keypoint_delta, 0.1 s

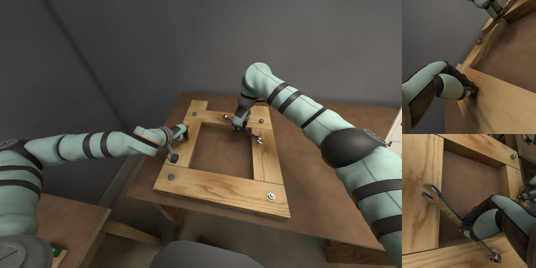R 155 397 389, 32 92 23, -74 39 -54, 1, tips 13 30 104, 17 43 105, 3 44 105. L -78 411 354, 12 95 30, -50 32 -81, 0, tips 11 -42 103, 18 -41 105, 3 -43 105. Base. Camera 459, -3 74 68, 100 3 0

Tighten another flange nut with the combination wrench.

R493505496514493504521492510t501511496i499492497m500496498 L500512503499501496499501496t502502501i499502500m500503500 B500500500
